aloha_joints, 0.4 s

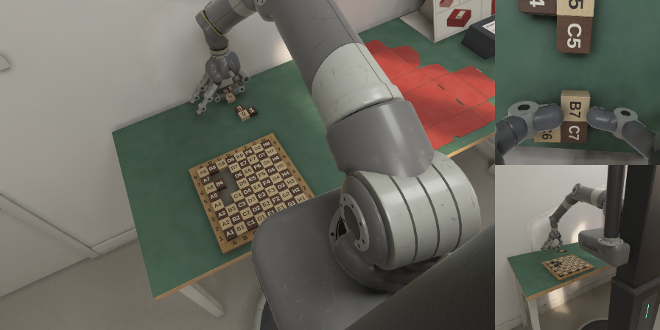R joints 6 73 21 59 -40 61 -98, 765 61 17, 0 3 -100, -13 99 2, 21, tips 0 -26 159, 30 125 157, 0 19 161, -30 125 157. Torso joints 818. Base. Camera -39 189 775, 55 -10 -83, -34 -93 -12
[0.108, 1.266, 0.371, 1.032, -0.706, 1.060, -1.706, 0.14, 0.000, -0.026, 0.159, 0.030, 0.125, 0.157, 0.000, 0.019, 0.161, -0.030, 0.125, 0.157, 0.818, 0.000, 0.000, 0.000]

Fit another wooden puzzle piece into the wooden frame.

[0.115, 1.220, 0.376, 1.060, -0.701, 1.081, -1.710, 0.04, 0.000, -0.019, 0.155, 0.030, 0.113, 0.167, 0.000, 0.007, 0.155, -0.030, 0.113, 0.167, 0.818, 0.000, 0.000, 0.000]
